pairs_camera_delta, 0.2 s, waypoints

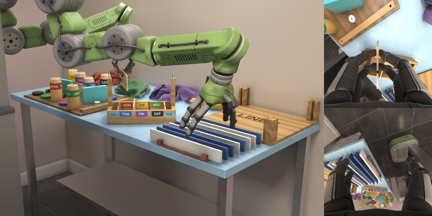R 133 47 1210, -16 82 55, -89 12 -44, 126, tips 18 -74 147, 18 74 147, -18 74 147, -18 -74 147. L -168 -154 1842, -1 96 27, 97 -5 22, 0, tips 18 6 147, 18 -9 146, -18 -8 146, -18 7 146. Base. Camera 532, 0 -96 -27

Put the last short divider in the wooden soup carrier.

R: position x=-1 y=+0 z=+1 rotation rx=+0.1 ry=+0.0 rz=+0.0 middle middle_x=+0 middle_y=+0 middle_z=+0 | L: position x=+80 y=+45 z=-50 rotation rx=+0.1 ry=+4.3 rz=+0.5 thumb thumb_x=+0 thumb_y=-18 thumb_z=-10 index index_x=+0 index_y=+26 index_z=-14 middle middle_x=+0 middle_y=+25 middle_z=-14 ring ring_x=+0 ring_y=-23 ring_z=-13 | base forward=+0 left=+0 turn_left=+0.0
